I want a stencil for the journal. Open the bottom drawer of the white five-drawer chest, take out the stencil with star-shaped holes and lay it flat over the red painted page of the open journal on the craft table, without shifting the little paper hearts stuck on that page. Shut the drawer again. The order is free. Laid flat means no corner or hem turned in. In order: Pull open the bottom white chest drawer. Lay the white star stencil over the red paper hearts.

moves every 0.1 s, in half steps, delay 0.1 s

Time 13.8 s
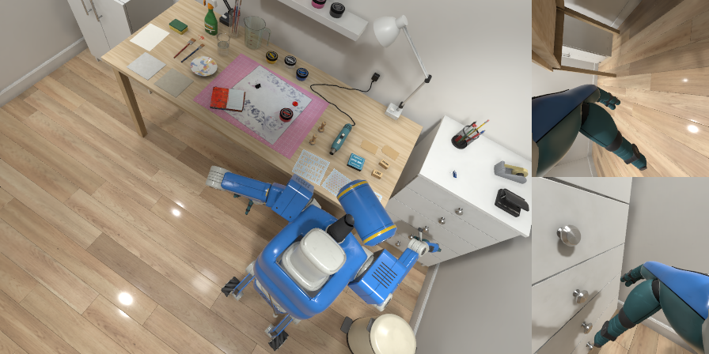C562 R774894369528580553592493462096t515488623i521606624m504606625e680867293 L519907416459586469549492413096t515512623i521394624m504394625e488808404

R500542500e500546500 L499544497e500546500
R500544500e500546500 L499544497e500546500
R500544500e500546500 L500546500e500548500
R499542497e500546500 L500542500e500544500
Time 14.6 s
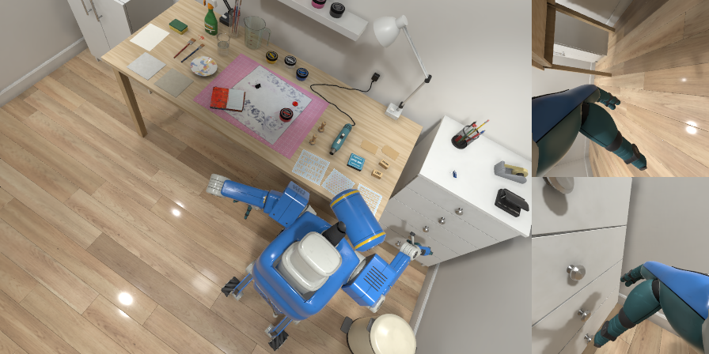C562 R774913369528580553592493462096t515488623i521606624m504606625e680885292 L519926416459586469549492413096t515512623i521394624m504394625e488826404

R499542497e500546500 L498542499e500544500
R501542498e500546500 L500542500e500544500
R500544500e500546500 L500542500e500546500
R500544500e500546500 L500544500e500546500
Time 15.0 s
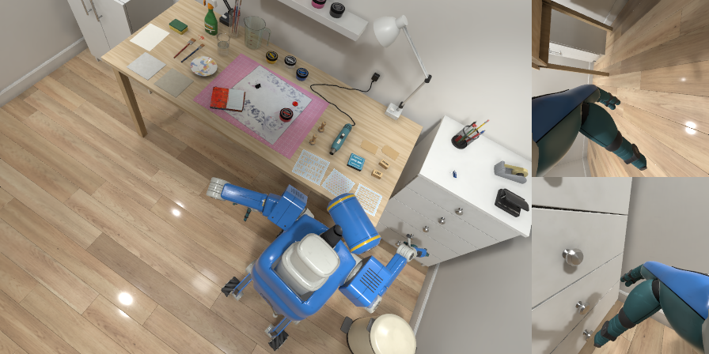C562 R774922369528580553592493462096t515488623i521606624m504606625e680894292 L519935416459586469549492413096t515512623i521394624m504394625e488835404

R498542499e500546500 L501544498e500546500
R501540498e500546500 L501542498e500544500
R500544500e500546500 L500544500e500546500
R500542500e500544500 L498542499e500544500
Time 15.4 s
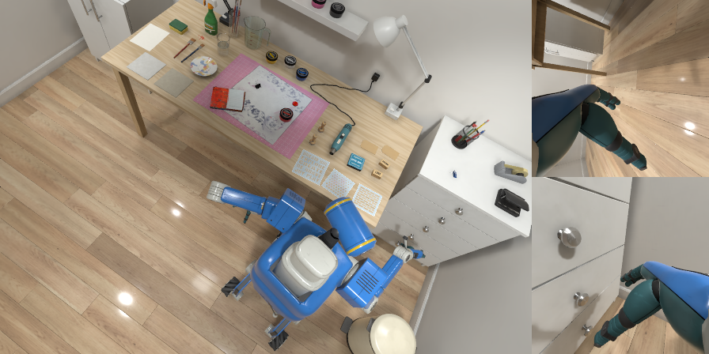C562 R774931369528580553592493462096t515488623i521606624m504606625e680903292 L519944416459586469549492413096t515512623i521394624m504394625e488844404

R498538499e501544498 L498538499e499540502
R499530497e503544499 L501530498e500534504
R501524498e503536499 L500524500e500528504
R500516500e502524501 L500518500e499520502
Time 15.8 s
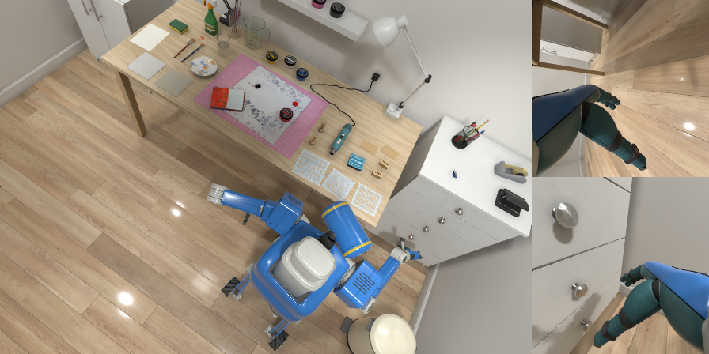C562 R774938369528580553592493462096t515488623i521606624m504606625e680912292 L519951416459586469549492413096t515512623i521394624m504394625e488852404

R500510500e500510500 L498510499
hold
hold
hold
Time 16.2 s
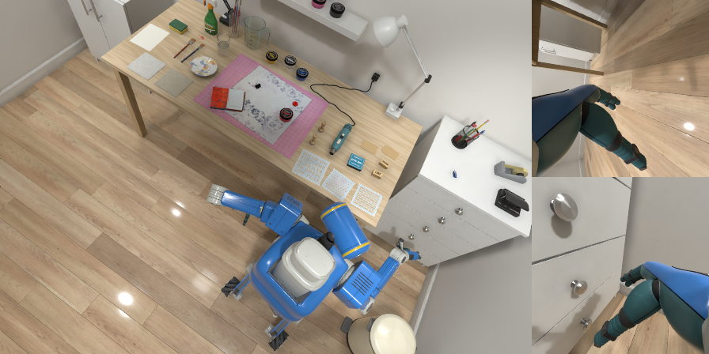C562 R774940369528580553592493462096t515488623i521606624m504606625e680915292 L519953416459586469549492413096t515512623i521394624m504394625e488855405

hold
R500502500e500506500 L500504500e500506500
R500514500e500518500 L500514500e500518500
R500530500e500532500 L500530500e500532500
R500544500e498542499 L500544500e500546500
